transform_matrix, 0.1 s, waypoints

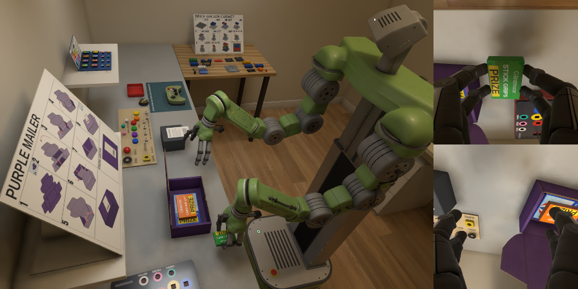R 573 -193 951, 31 -1 -95, -22 97 -8, 126, tips 19 -71 146, 18 71 147, -18 71 147, -18 -72 146. L 520 183 884, 16 0 -99, -2 100 0, 44, tips 18 29 146, 18 -31 146, -18 -30 146, -18 30 146. Base. Camera 752 622 1767, -23 -70 -68, -97 22 11
right matrix: -0.927 -0.218 0.307 0.573 -0.232 0.973 -0.012 -0.193 -0.296 -0.082 -0.952 0.951; gripper: 0.126; thumb: 0.019 -0.071 0.146; index: 0.018 0.071 0.147; middle: -0.018 0.071 0.147; ring: -0.018 -0.072 0.146
left matrix: -0.988 -0.018 0.156 0.520 -0.018 1.000 0.003 0.183 -0.156 0.000 -0.988 0.884; gripper: 0.044; thumb: 0.018 0.029 0.146; index: 0.018 -0.031 0.146; middle: -0.018 -0.030 0.146; ring: -0.018 0.030 0.146
base: 0.000 0.000 0.000

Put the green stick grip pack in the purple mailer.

right matrix: -0.928 -0.210 0.309 0.572 -0.225 0.974 -0.013 -0.193 -0.299 -0.082 -0.951 0.950; thumb: 0.019 -0.072 0.147; index: 0.018 0.070 0.147; ring: -0.018 -0.071 0.146
left matrix: -0.988 0.025 0.155 0.526 0.025 1.000 -0.004 0.179 -0.155 0.000 -0.988 0.896; gripper: 0.030; thumb: 0.018 0.019 0.143; index: 0.018 -0.014 0.142; middle: -0.018 -0.012 0.141; ring: -0.018 0.013 0.141
